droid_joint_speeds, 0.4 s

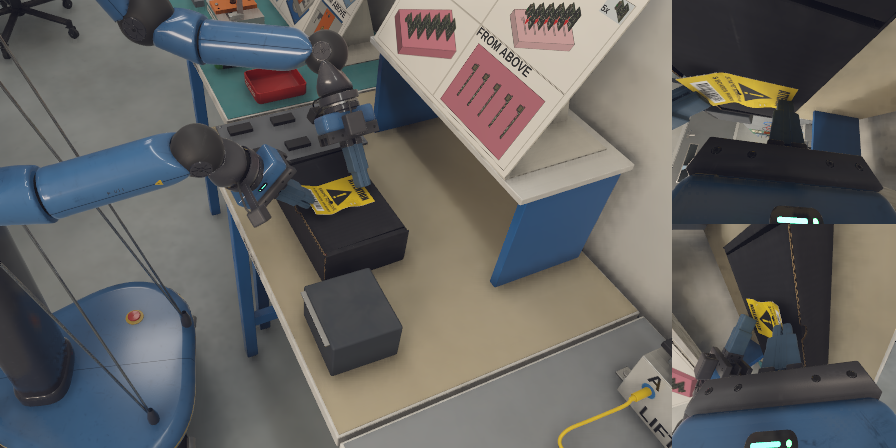R joints -5 -12 114 10 -56 -103, 512 -144 95, 70 21 -68, -65 -19 -73, 1. L joints -21 28 65 34 -68 -57, 616 -110 94, 21 -64 -74, 95 31 0, 0. Torso joints 776. Base. Camera 424 -867 794, 14 68 -72, 99 -15 4

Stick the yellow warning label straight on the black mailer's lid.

[0.00, 0.00, 0.01, 0.00, -0.01, 0.00, 0.88, 0.00, -0.01, 0.01, 0.00, 0.00, 0.01, 1.00, 0.000, 0.000, 0.000, 0.000]
